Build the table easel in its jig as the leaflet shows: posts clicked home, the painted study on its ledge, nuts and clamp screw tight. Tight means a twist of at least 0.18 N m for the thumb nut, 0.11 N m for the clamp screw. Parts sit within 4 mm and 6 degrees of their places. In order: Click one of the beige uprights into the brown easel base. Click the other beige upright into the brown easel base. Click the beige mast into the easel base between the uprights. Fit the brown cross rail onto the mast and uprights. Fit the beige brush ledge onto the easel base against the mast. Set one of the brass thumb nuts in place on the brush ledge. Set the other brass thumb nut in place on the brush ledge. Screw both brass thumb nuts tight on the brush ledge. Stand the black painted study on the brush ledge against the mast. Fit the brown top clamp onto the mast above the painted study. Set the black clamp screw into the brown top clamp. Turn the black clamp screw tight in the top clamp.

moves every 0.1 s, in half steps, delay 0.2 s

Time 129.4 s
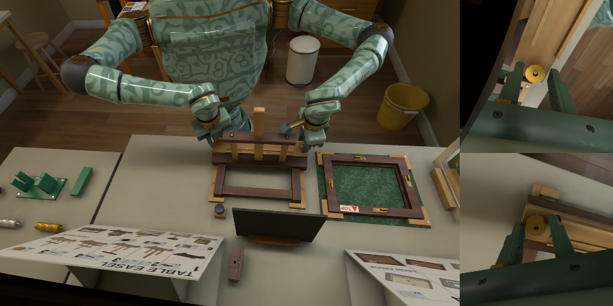C554 R474663378507599512587488547033e401589376 L543663372496599514480485597033e592605419

R500500502491384485500 L500498500505384485500
R500500500493400487488 L500498500503400485488
R500500500498476498500e498514498 L500498502501476496500
R500500500504560507500 L500498502498560509500
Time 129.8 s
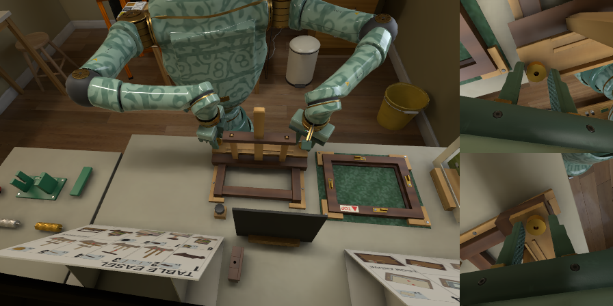C554 R474663378507599512522487597033e399598375 L543663372496599514413489549033e592599419

R500500500507606513500 L500500502497606515500
R500500500507616515495 L498500500495616517500
R498500502507618515500 L498500500495616517497
R498500502509616515500 L498498500495616517500
